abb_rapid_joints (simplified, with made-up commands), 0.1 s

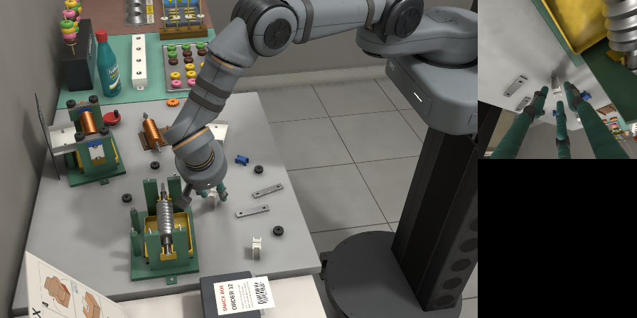R joints -6 -14 75 73 -42 63 105, 574 37 40, -18 -43 -88, 97 6 -23, 40. Torso joints 804. Base. Camera 649 866 821, -12 -76 -64, -99 16 0
MoveAbsJ [-5.7,-14.2,75.5,73.1,-42.4,63.3,105.2], v10, fine, tool0;
g_MoveTo 39.9;
Set_torso [803.6];
Set_base [0.0,0.0,0.0];

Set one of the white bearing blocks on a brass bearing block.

MoveAbsJ [-5.7,-14.3,75.5,73.2,-42.4,63.2,105.3], v10, fine, tool0;
g_MoveTo 20.9;
